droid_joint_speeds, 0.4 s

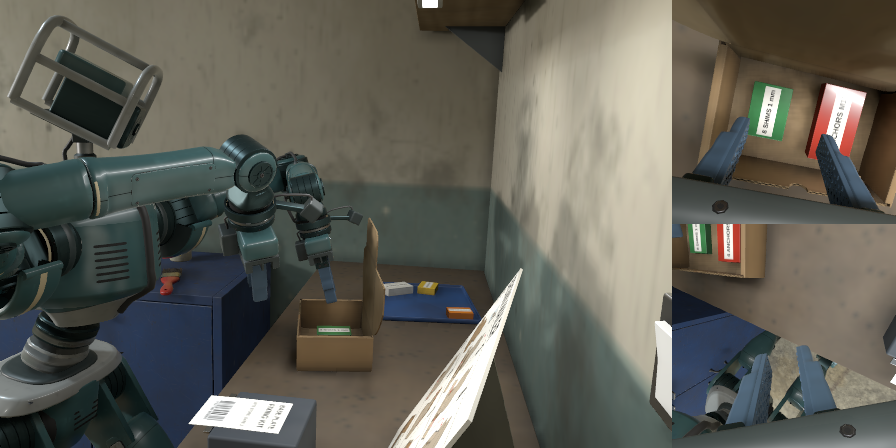R joints 119 41 -99 100 -48 79 -161, 411 -86 1101, -13 41 -90, 60 -69 -40, 24. L joints 114 54 -103 122 -89 87 -92, 420 221 1007, 24 8 -97, 36 -93 1, 60. Torso joints 359. Base. Camera 789 -845 1352, -32 93 -18, 95 32 3

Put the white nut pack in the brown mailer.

[0.00, 0.00, 0.00, 0.00, 0.00, -0.01, 0.00, 0.78, 0.19, 1.11, 0.01, 0.20, -0.02, 0.34, -0.66, 0.45, 0.003, 0.000, 0.000, 0.000]
